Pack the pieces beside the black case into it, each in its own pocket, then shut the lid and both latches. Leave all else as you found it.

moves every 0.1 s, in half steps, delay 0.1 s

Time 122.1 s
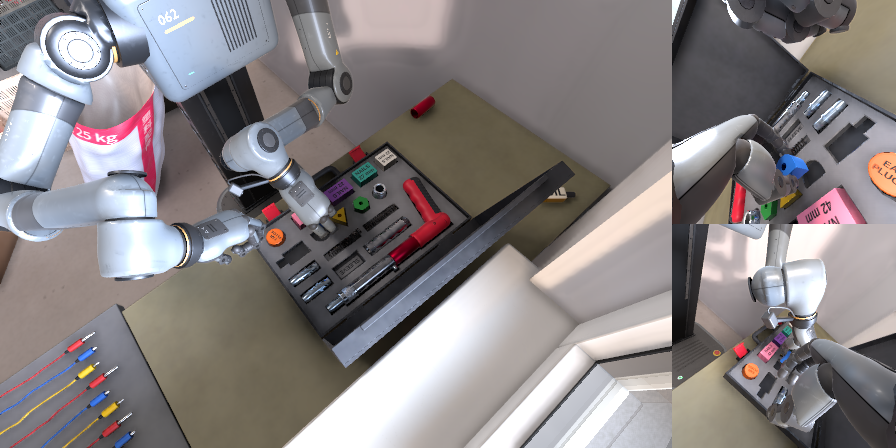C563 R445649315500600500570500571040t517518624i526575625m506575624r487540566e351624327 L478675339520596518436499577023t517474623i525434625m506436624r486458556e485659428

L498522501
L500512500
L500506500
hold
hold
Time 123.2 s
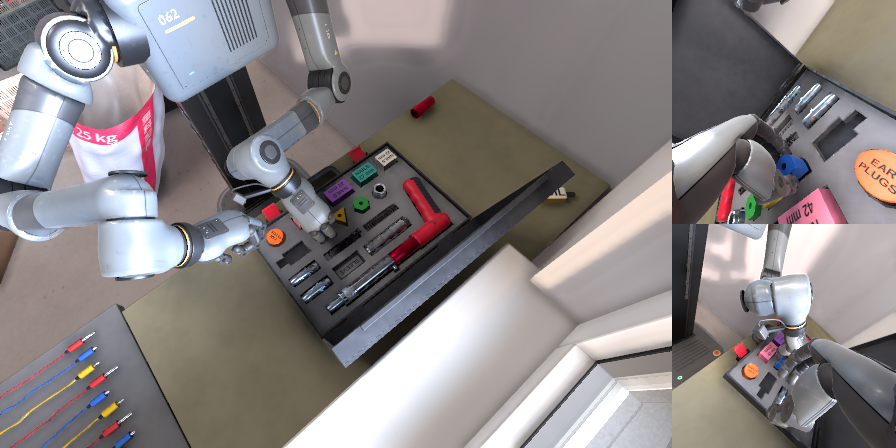C563 R445649316500600500570500571040t517518624i526575625m506575624r487540566e351624327 L478681339520597516435500576023t517474623i525434625m506436624r486458556e484660430

L498514501
hold
hold
hold
hold
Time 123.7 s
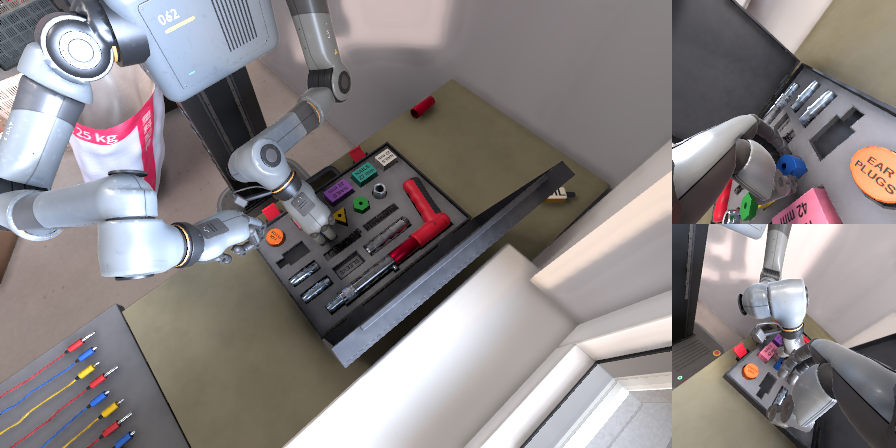C563 R445648316500600500570500571040t517518624i526575625m506575624r487540566e351624327 L478683339520597516435501576023t517474623i525434625m506436624r486458556e484660431

hold
hold
hold
hold
Lt503485497i499508498
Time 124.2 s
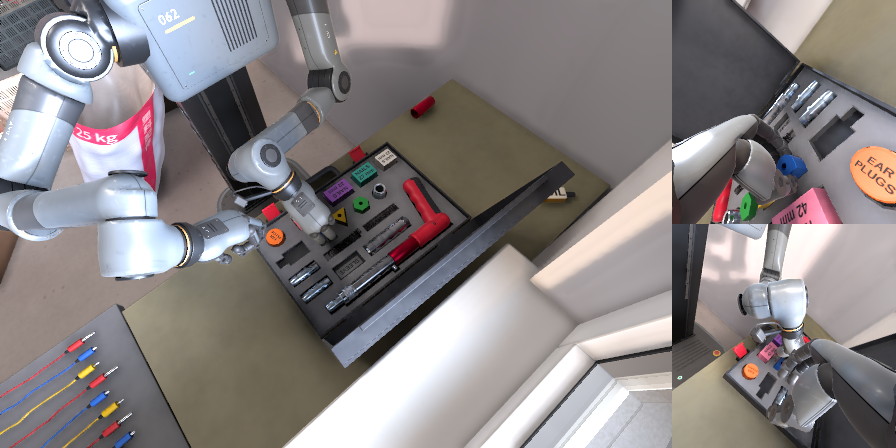C563 R445648316500600500570500571040t517518624i526575625m506575624r487540566e351624327 L478683339520597516435501576023t517474623i525434625m506436624r486458556e484660431

hold
hold
hold
hold
hold
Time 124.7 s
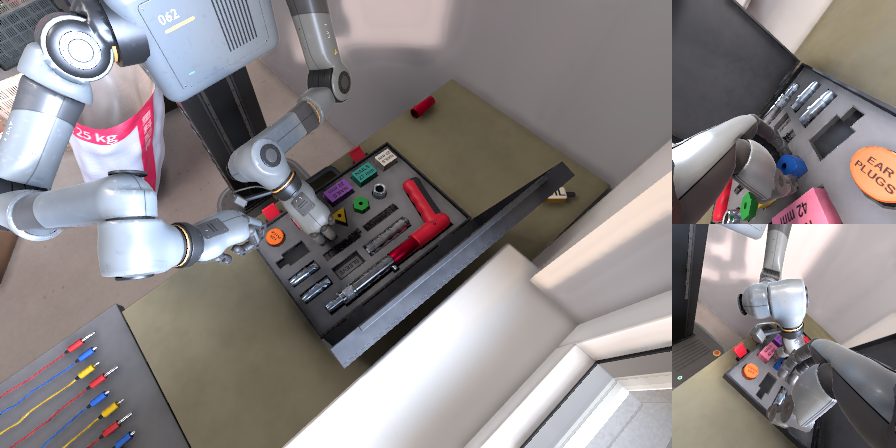C563 R445648316500600500570500571040t517518624i526575625m506575624r487540566e351624327 L478683339520597516435501576023t517474624i525434625m506436624r486458556e484660431

hold
hold
hold
hold
hold
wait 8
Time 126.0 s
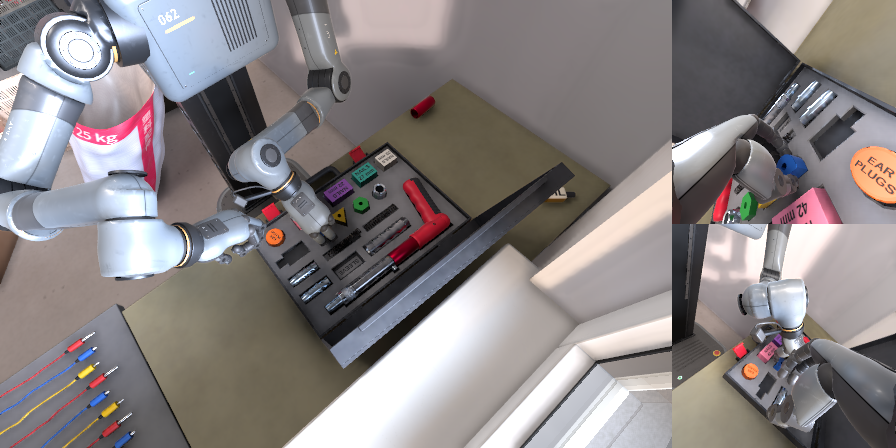C563 R445648316500600500570500571040t517518624i526575625m506575624r487540566e351624327 L478683339520597516435501576023t517474624i525434625m506436624r486458556e484660431

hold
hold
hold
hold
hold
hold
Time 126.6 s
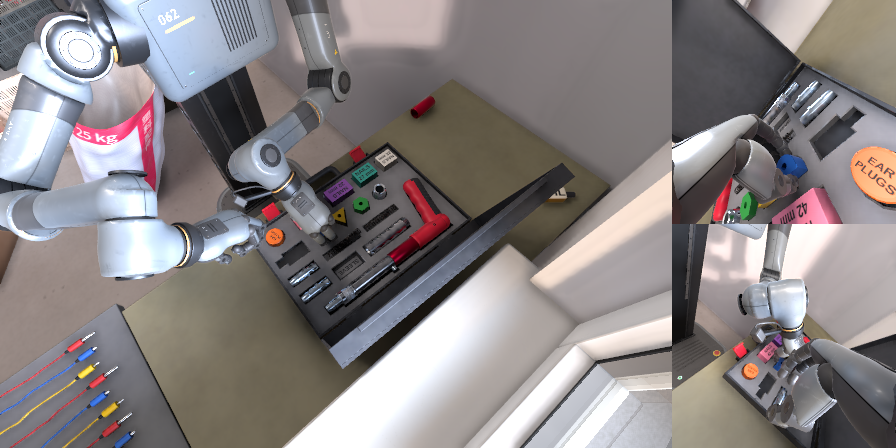C563 R445648316500600500570500571040t517518624i526575625m506575624r487540566e351624327 L478683339520597516435501576023t517474624i525434625m506436624r486458556e484660431

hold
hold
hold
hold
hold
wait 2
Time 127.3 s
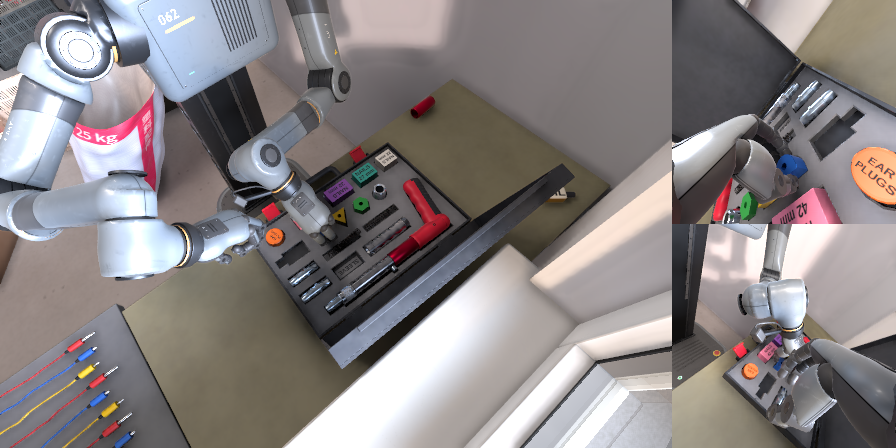C563 R445648316500600500570500571040t517518624i526575625m506575624r487540566e351624327 L478683339520597516435501576023t517474624i525434625m506436624r486458556e484660431

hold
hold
Lt501489497i500506498m500504498
Lt500496499i500502499m500501499
L501500502t500501500i500499500m500499500
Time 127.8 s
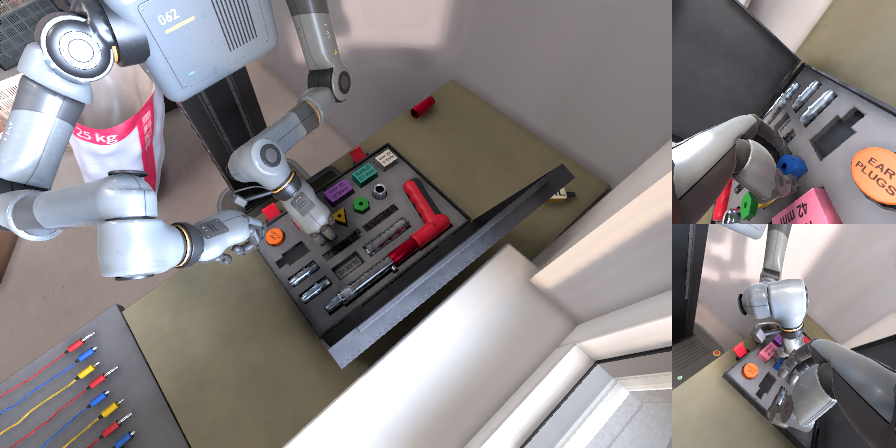C563 R445648316500600500570500571040t517518624i526575625m506575624r487540566e351624327 L478683339520597516435501576023t517475624i525434624m506436624r486458556e484660431

L501498502t500501500i500499500m500499500
L500494500t500502500i500498500m500498500
L500486500t500502500i500498500m500498500
L500476500t500505500i500495500m500493500r500501502
L503468503500502500500t500502500i500497500m500495500r500501505
